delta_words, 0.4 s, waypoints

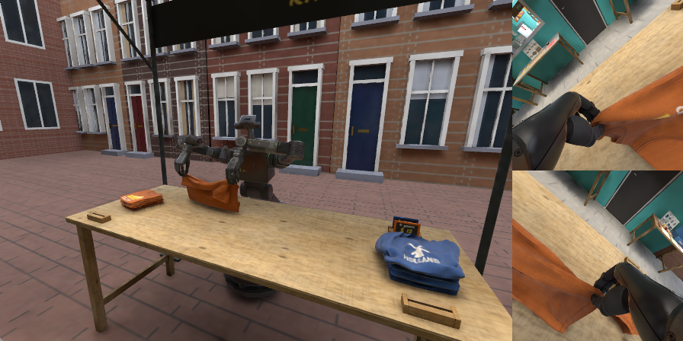R -444 348 1420, 4 99 10, -43 11 -90, 0, tips 16 44 123, 21 59 126, 4 57 125, -13 53 122, -28 54 109. L -132 348 1248, 4 100 7, 43 -8 90, 0, tips 17 -43 122, 22 -58 125, 4 -56 125, -13 -52 122, -27 -55 109. Base. Camera 545, 0 22 98, 100 0 0

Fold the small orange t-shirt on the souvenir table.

R left 10 down 2 near 7 tipnear 1 ccw 1 tipright 1t502517493i499488496m500494497r500500500l500500500 L right 1 down 3 near 10 tipnear 1t501484493i499512496m500505498r500499500l500500500 B500500500
